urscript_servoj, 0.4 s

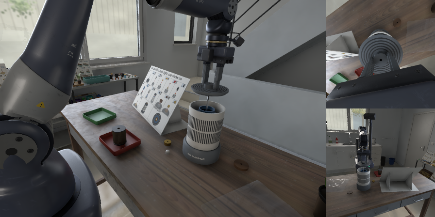R joints 6 37 57 0 86 0, 584 -54 296, -1 -1 -100, -10 -100 1, 39. Torso joints 570. Base. Camera 104 -372 438, 59 70 -40, 77 -64 3
servoj([0.1017, 0.6430, 1.0000, -0.0053, 1.5041, -0.0015])
rq_move(165)
set_torso([0.570])
set_base([0.000, 0.000, 0.0000])

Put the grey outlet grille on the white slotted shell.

servoj([0.1018, 0.6542, 1.0231, -0.0053, 1.4705, -0.0014])
rq_move(254)
set_base([0.000, 0.000, -0.0001])
